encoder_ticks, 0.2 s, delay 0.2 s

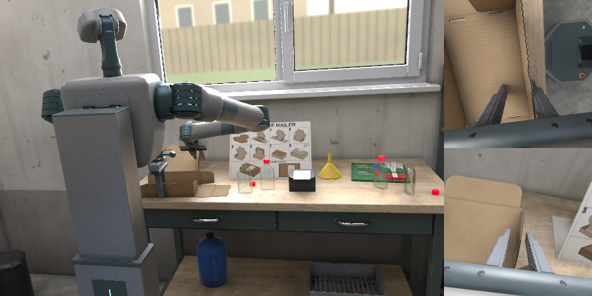R joints 69 30 -98 113 16 -79 93, 678 -86 136, 75 5 -65, 6 -100 0, 33. L joints 66 25 -99 110 62 -77 3, 473 51 15, 0 -5 -100, -100 -6 0, 49. Torso joints 879. Base. Camera -1142 -631 690, 94 22 -26, 20 -98 -8
2836,2390,935,3337,2230,1152,3101,33,2802,2333,917,3299,2759,1170,2077,49,879,0,0,2048

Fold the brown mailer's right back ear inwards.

2869,2440,962,3491,2318,1070,3108,21,2794,2334,916,3282,2771,1183,2058,49,878,0,0,2048
